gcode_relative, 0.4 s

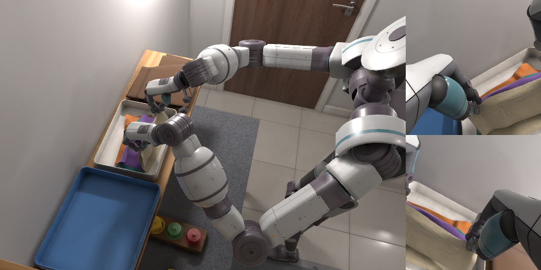R 761 84 462, 17 7 -98, 99 0 17, 0, tips 20 44 153, 30 59 154, 8 58 153. L 762 262 464, 18 -7 -98, -98 0 -18, 0, tips 19 -47 154, 30 -62 155, 6 -64 154. Base. Camera 420 898 1522, 10 -57 -82, -97 -23 4

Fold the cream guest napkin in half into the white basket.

T1 G91 G1 X-11.2 Y-0.2 Z3.7 A-0.1 B0.3 C0.0 S0.2
T2 G91 G1 X-11.1 Y0.2 Z3.8 A0.3 B0.6 C0.0 S0.0
